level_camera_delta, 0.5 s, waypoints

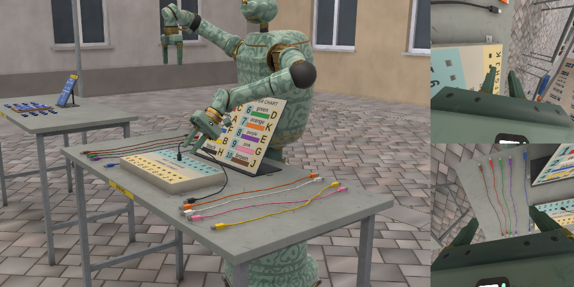R -195 161 2172, 0 100 0, 60 0 -80, 110. L -89 405 1563, -57 70 -42, -65 -70 -28, 27. Base. Camera 1395, 0 24 97, 100 1 0

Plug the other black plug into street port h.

R499500500 L510525416450549475500 B500500500
